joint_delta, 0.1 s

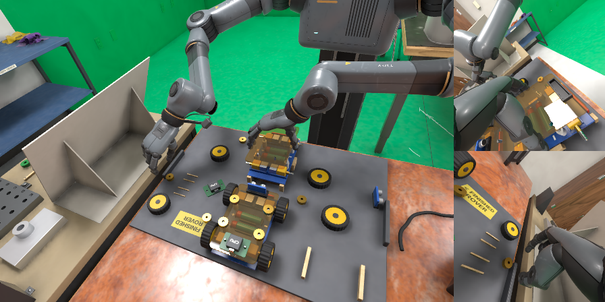R joints 50 61 -65 90 29 -59 58, 699 -327 76, 8 -29 -95, 99 -8 10, 27, tips 16 16 123, 26 76 125, 6 43 74, -13 40 67. L joints 64 46 -71 112 78 -50 -5, 491 -59 90, 0 0 -100, -14 99 0, 96, tips 17 16 121, 29 -110 122, 6 -107 125, -18 -107 121. Torso joints 593. Camera 992 161 595, -56 -45 -69, -53 84 -12

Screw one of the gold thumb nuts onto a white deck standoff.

R504492482489492509514493t501505500i500495500m500500500r500500500 L490507508499524508476496t499490502i500508502m500503501r501507502
